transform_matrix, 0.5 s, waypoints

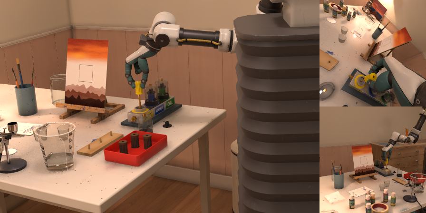R 454 -388 868, 0 0 -100, 91 -42 0, 15, tips 15 32 124, 23 61 125, 7 64 125, -10 43 56, -22 42 51. Base. Camera 205 1306 1338, 10 -95 -31, -99 -9 -6
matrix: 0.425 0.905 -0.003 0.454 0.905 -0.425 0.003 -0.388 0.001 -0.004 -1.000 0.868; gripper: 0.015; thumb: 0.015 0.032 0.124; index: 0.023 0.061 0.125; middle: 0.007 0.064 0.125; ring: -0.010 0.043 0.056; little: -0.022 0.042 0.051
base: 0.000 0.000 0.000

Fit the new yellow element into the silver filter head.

matrix: 0.425 0.905 -0.003 0.454 0.905 -0.425 0.002 -0.388 0.001 -0.003 -1.000 0.857; gripper: 0.000; thumb: 0.017 0.052 0.117; index: 0.022 0.052 0.122; middle: 0.006 0.053 0.120
